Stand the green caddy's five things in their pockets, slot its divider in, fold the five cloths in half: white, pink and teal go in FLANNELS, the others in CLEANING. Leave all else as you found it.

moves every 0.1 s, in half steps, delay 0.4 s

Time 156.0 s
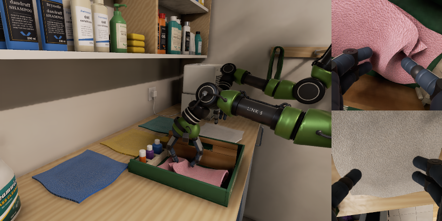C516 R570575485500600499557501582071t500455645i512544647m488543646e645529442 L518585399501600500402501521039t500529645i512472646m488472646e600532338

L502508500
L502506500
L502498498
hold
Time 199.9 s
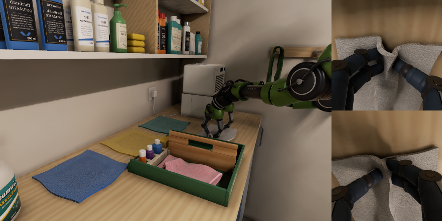C516 R581591502500600501583501444003t500489644i512506646m488511645e658534432 L558591469500600500418499557008t500513644i512485647m488490646e600513379

R502504498498500500500
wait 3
R502492498 L501494494500500498500
R500478498500502498500 L501482494
R500464498 L499466494
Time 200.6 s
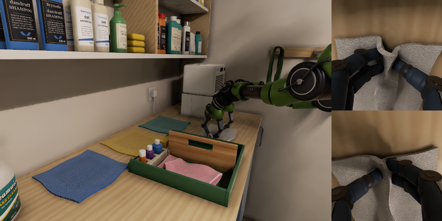C516 R581591502500600500583500444003t500489644i512506646m488511645e658534432 L558591469499600500418499557008t500513644i512485647m488490646e600513379

R500452498 L499454494500498500500
R499444496 L501446492500496500500
R499440496500498500500 L503442491
R495438495500496500500 L502440489500494500500
R493440493500492500500 L500440488500492500500
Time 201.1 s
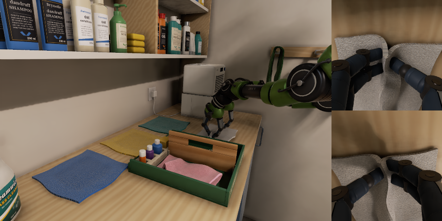C516 R581588503500600500583499444002t500489644i512506646m488511645e657534432 L558588469500600500418500557004t500511643i512488646m488491646e600515377

R488442490500490500500 L499442482500490500500
R486442486500488500500 L500442476500488500500
R481444485500486500500 L500444472500486500500
R481444481500484500500 L501444469500484500500
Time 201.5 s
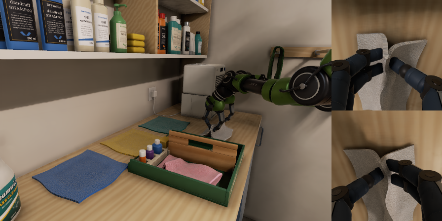C516 R581578502500600500583500445002t500489644i512506646m488511645e657534433 L558578467500600500417500555004t500511643i512488646m488491646e601516376

R478446479500482500500 L499446468500484500500
R478446479500482500500 L501448465500484500500
R476448477500484500500 L499450466498482500500
R476450476500484500500 L499450466498482500500
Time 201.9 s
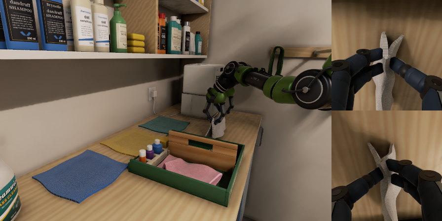C516 R578568500500600500588500452002t500489644i512506646m488511645e654533434 L558567463500600500412500548004t500511643i512488646m488491646e601518373

R476456474500484500500 L497456466498484500500
R478462475500486500500 L497462466500486500500
R482470477500488500500 L497472470500488500500
R487476480500490500500 L498478476500490500500
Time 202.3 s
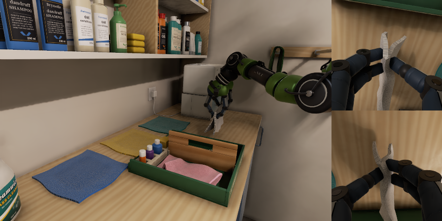C516 R574560497500600500591500460002t500489643i512506646m488511645e651532436 L557560459500600500408500540004t500511643i512488646m488491646e602520371

R492486487 L500486486
hold
hold
hold
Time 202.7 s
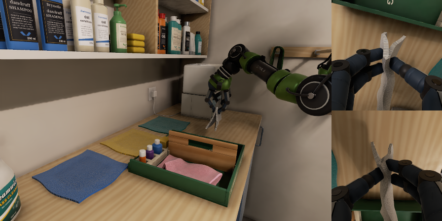C516 R570554494501600500594500467002t500489643i512506646m488511645e648531437 L557554454500600500405500533004t500511643i512488646m488491646e602521369

hold
hold
hold
hold
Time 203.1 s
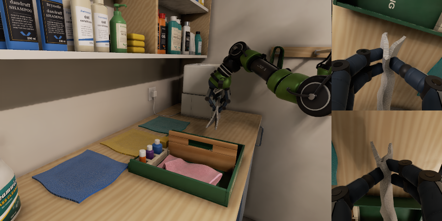C516 R569553493501600500595500469002t500489643i512506646m488511645e648531437 L557553453500600500405500531004t500511643i512488646m488491646e602521369

hold
hold
hold
hold
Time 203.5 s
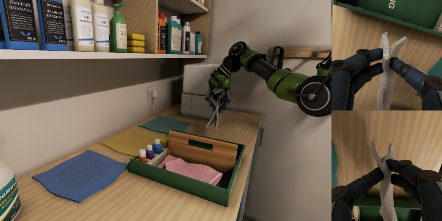C516 R569553493501600500595500469002t500489643i512506646m488511645e648531437 L557553453500600500405500531004t500511643i512488646m488491646e602521369

hold
hold
hold
hold
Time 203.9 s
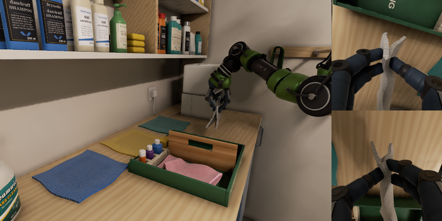C516 R569553493501600500595500469002t500489643i512506646m488511645e648531437 L557553453500600500405500531004t500511643i512488646m488491646e602521369

hold
hold
hold
R491492483500496500500 L497492482500496500500
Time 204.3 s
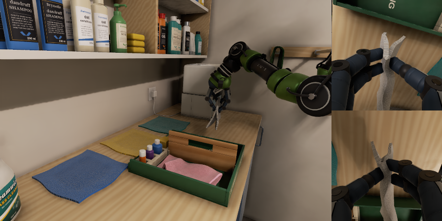C516 R570553493501600500595500469002t500489643i512506646m488511645e648531437 L557553453500600500405500531004t500511643i512488646m488491646e602521369

R481484469500492500500 L493484467502492500500
R466476451500486502500 L486476448502486500500
R458470440500482502500 L481472434502482500500
R448468429500478500500 L479470422502478500500
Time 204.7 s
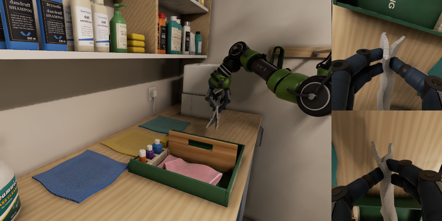C516 R569553492501600500595499469002t500489643i512506646m488511645e648531437 L557553453500600500405500531004t500511643i512488646m488491646e602521369

R445468424500476500500 L478468416502476498500
R441470420500474500500 L478470414502474498500
R441474420498472500500 L478474414502472500500
R438476419498472500500 L480478414502472500500
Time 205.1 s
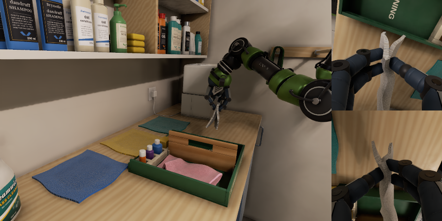C516 R561548482500600500598500480002t500489643i512506646m488511645e645531437 L553548441500600502402500520004t500511643i512488646m488491646e602524364

R438480419500470500500 L480482416504470499500
R438484417502470502500 L481486418504470499500
R438486417504468501500 L481490420506468501500
R438486417504468501500 L483492422506468501500
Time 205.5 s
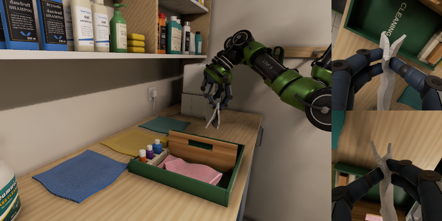C516 R552544471500600500600500494002t500489643i512506646m488511645e638529436 L550544429500600503400500506004t500511643i512488646m488491646e602527357

R438486417506468501500 L484492424509468503500
R438488417509468503500 L486494425509468503500
R438488417509466505500 L486496427509466503500
R440490416509466505500 L487498431509466503500
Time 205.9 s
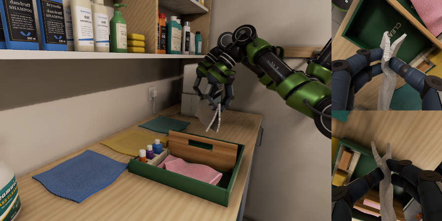C516 R540542455500600502599500514002t500489643i512506646m488511645e631526433 L546542414499600507401500486003t500510643i512489646m488491646e602529350

R442492416509466505500 L487500431509466503500
R444492414509466505500 L488500435509466505500
R444494414507466505500 L488502435509466505500
R445496412505468503500 L488504435507466505500
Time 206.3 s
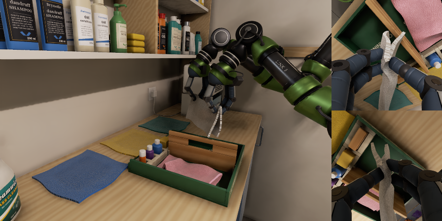C516 R530540443498600507595500531001t500489643i512506646m488511645e624523430 L543542404497599512405500469003t500510643i512489646m488491646e604532343

R447498411505468503500 L488506435507468505500
R451500411505468505500 L490506435507468505500
R453498410505466505500 L490506439507468505500
R458500416505466505500 L493508446505466505500
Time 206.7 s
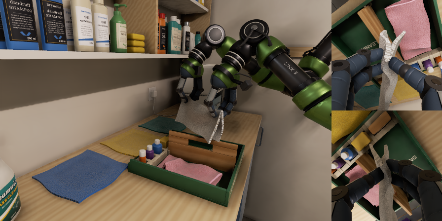C516 R519539427494599511586500551001t500490643i512506646m488510644e617520425 L540542392491598516414500449003t500510643i512489646m488491646e607533336

R464504425505464505500 L500510460505464505500
R472510442505464505500 L509516478505464505500
R483518458507464503500 L518520497506464501500
R491530471512466498500 L524532510510468496500
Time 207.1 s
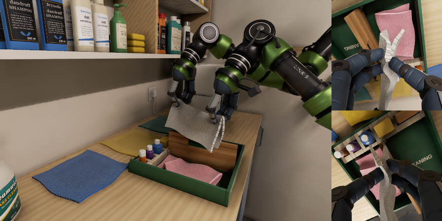C516 R512540414490599513576499565001t500490643i512506646m488510644e611516420 L538543383486597518424501435003t500510643i512489646m488491646e611534331

R497544478517470495500 L525540518515470490500
R502554486525478490500 L523548519520480485500
R505558493529488489500t500508497 L521552517525488482500
R509554503532496487500 L517548516529496479500
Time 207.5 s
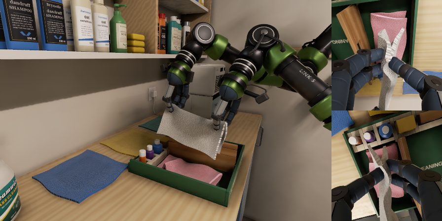C516 R507542406486598514561497579001t500490643i512506646m488510644e608513417 L540547380481596518439503421002t500510643i512489645m488491646e613535329

R511550508532502485500 L517544518529502479500
R512540514530504485500 L515534518527504479500
R511532517526504486500 L513528518525506482500
R509522517520504489500 L511520517520504487500
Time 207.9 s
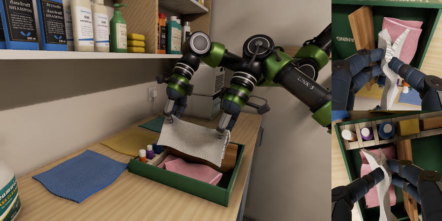C516 R507552404490595528553481583001t500490643i512506646m488510645e607511413 L543555384488595529447519417002t500510643i512489645m488491646e615535326

R508516513515504492500 L508514513517504489500
R507508507509502494500 L508506509
hold
Rm500495498 Li500508497
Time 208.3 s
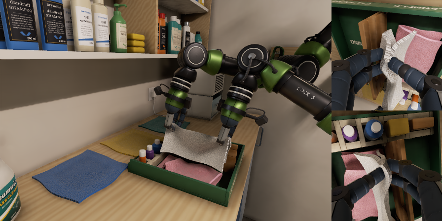C516 R509559407500590544552462577001t500490643i512506646m488511645e604508410 L545561387500590544448538423002t500509643i512489646m488491646e616535324

hold
hold
hold
hold
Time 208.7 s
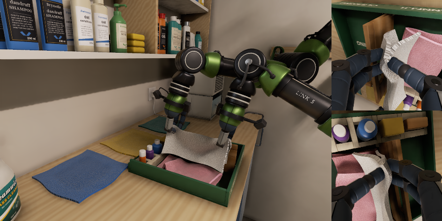C516 R510559408502588547551459575001t500490643i512506646m488511645e603507409 L546562388502588547449541425002t500509643i512489646m488491646e617535324

R505500505 L505500503
hold
L505500503
hold
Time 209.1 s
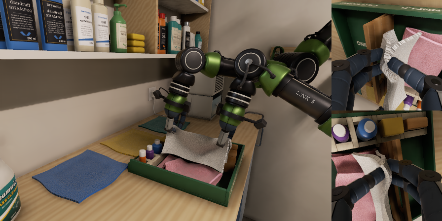C516 R510559408502588547551459575001t500490643i512506646m488511645e603507409 L546562388502588547449541425002t500509643i512489646m488491646e617535324

hold
hold
hold
hold
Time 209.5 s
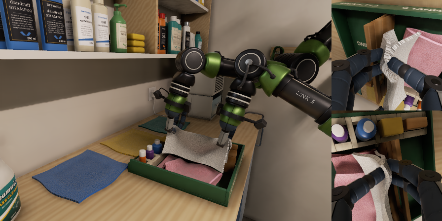C516 R510560408502588547551459575001t500490643i512506646m488511645e603508410 L546562388502588547449541425002t500509643i512489646m488491646e617535324

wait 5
Re496502501 L502496502e496506503
R502496502e496510499 Le493516505
Re494522499 Le489528508
Re494530499 Le487536510
Re494536499 Le484542513
Re492536499 L502498500e484542513
R502500500e492532499 L502500500e484538513
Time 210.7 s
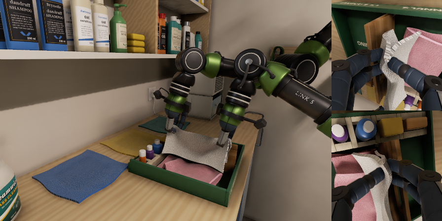C516 R510560408502588547551459575001t500490643i512506646m488511645e603509410 L546562389502588547448541425002t500509643i512489646m488491646e616537325

Re494524499 Le487530510
hold
hold
hold
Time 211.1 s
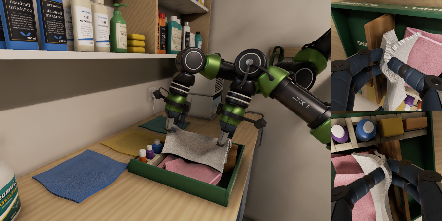C516 R510560409502588547551459575001t500490643i512506646m488511645e602516410 L546562388502588547449541425002t500509643i512489646m488491646e614544326

hold
hold
hold
R505500505502502500500 L505500505502500500500
R507502507504502499500 L507502507504502499500
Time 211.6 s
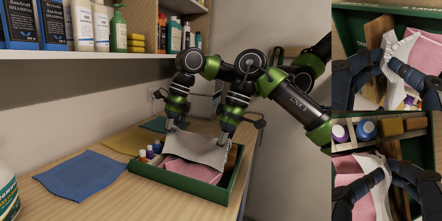C516 R510560408502588547551459575001t500490643i512506646m488511645e602517410 L546562388502588547449541425002t500509643i512489646m488491646e613546327

R510506511504502497500 L510508511
R510512513506502497500 L510512513506502497500
R508518511506502497500 L510518511
R507522507 L507522507506500497500
R504522501504500499500 L502524502
R502522498 L500522498504500499500
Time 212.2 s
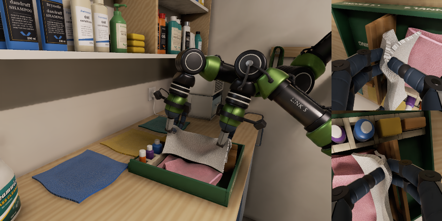C516 R510560409503588548552457574001t500490643i512506646m488511645e602518410 L547563390503587548448543426002t500509643i512489646m488491646e614546327

R499520492 L496518490
R494516485502500502500 L495516485
R493512481 L493512481
R493510479501500504500 L491510479
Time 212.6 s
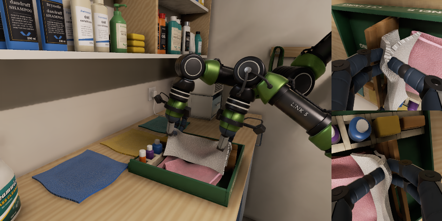C516 R511564411505586551552455572001t500490643i512506646m488511645e603518409 L547566391505586551449546427002t500509643i512489646m488491646e615546325

R493508479 L491510479
R493510479 L491510479
R491510479500500502500 L493510481498500500500
R493510479500500502500 L491510481
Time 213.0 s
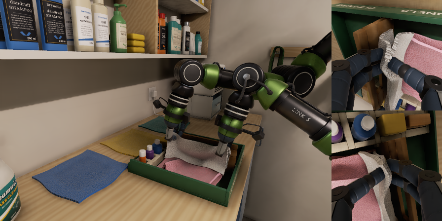C516 R509567408504586552552454572001t500490643i512507646m488511645e601516408 L546569388505586551449546428002t500509643i512489646m488491646e616546324

R491508479 L493510479
R493508479498498502500 L491508479498500498500
R493506481 L493506481
R495506483 L493506483
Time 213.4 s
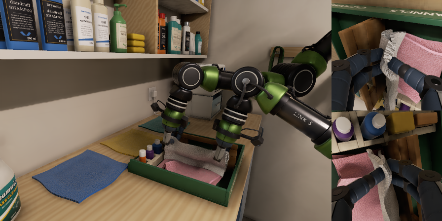C516 R508569404504586552553454572001t500490643i512507646m488511645e600514406 L544571385505586551449546428002t500509643i512489646m488491646e617546323

R496504486498500502500 L496504486498500500500
R496502490 L496502488
R499500494
R502498498500500502500 L499500496498500500500
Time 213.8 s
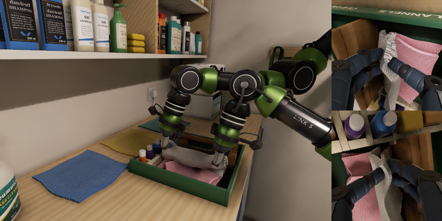C516 R506571400502586551552455572001t500490643i512507646m488511645e598512404 L542573381506586550449546427002t500509643i512489646m488491646e617546323

R502498500 L502500500
hold
L504498501
hold
